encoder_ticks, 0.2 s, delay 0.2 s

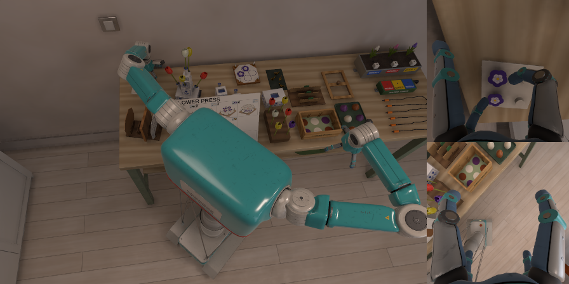R joints 84 85 -66 127 90 -82 -162, 417 -304 355, 34 -1 -94, -66 -71 -23, 126, tips 0 -80 119, 80 0 119, 0 80 119, -80 0 119. L joints 25 84 -62 52 -66 58 -125, 291 746 49, 0 -1 -100, -1 -100 1, 48, tips 0 31 111, 93 0 112, 0 -31 112, -96 0 108. Torso joints 586. Base. Camera -344 -185 1390, 37 26 -89, 64 -77 4
3008,3012,1300,3496,3078,1112,200,126,0,-80,119,80,0,119,0,80,119,-80,0,119,2327,3009,1337,2639,1296,2707,621,48,0,31,111,93,0,112,0,-31,112,-96,0,108,586,0,0,2048

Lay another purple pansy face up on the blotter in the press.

3009,3010,1300,3493,3078,1110,199,126,0,-79,120,80,0,119,0,81,119,-80,0,119,2322,2946,1334,2572,1289,2685,602,40,0,27,111,96,0,109,0,-26,112,-96,0,109,586,0,0,2048
